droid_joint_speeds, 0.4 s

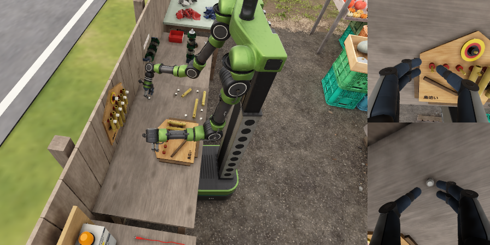R joints 21 17 63 41 -80 86, 558 -326 849, 0 1 -100, -41 -91 0, 30, tips 0 -24 145, 12 23 147, -12 22 146. L joints 6 1 94 40 -104 81, 460 193 912, 0 0 -100, -16 -99 0, 29, tips 0 24 145, 12 -23 147, -12 -23 146. Torso joints 773. Base. Camera 346 1009 2225, -4 -61 -79, -100 1 4

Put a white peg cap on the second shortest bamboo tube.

[0.00, 0.06, -0.17, 0.01, 0.08, -0.08, 0.77, 0.000, 0.000, 0.000, 0.000, 0.000, 0.000, 0.000, 0.000, 0.000, 0.00, 0.00, 0.00, 0.00, 0.00, 0.00, 0.76, 0.000, 0.000, 0.000, 0.000, 0.000, 0.000, 0.000, 0.000, 0.000, 0.000, 0.000, 0.000, 0.000]
